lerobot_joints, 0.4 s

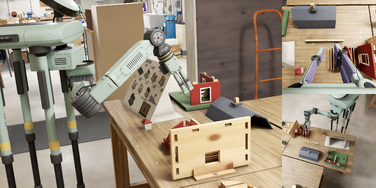R joints 76 88 -53 108 -85 97 11, 709 -165 236, 46 18 -87, 36 -93 -1, 30. Torso joints 606. Base. Camera 711 -1632 614, -12 96 -26, 99 11 -7
{"j1.pos": 76.2, "j2.pos": 88.4, "j3.pos": -53.1, "j4.pos": 107.5, "j5.pos": -85.2, "j6.pos": 96.7, "j7.pos": 10.9, "grip.pos": 25, "t1.pos": 606.2, "forward.pos": 0.0, "left.pos": 0.0, "turn_left.pos": 0.0}

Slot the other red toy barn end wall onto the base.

{"j1.pos": 79.0, "j2.pos": 84.4, "j3.pos": -54.9, "j4.pos": 96.2, "j5.pos": -89.3, "j6.pos": 97.4, "j7.pos": -5.4, "grip.pos": 25, "t1.pos": 612.4, "forward.pos": 0.0, "left.pos": 0.0, "turn_left.pos": 0.0}
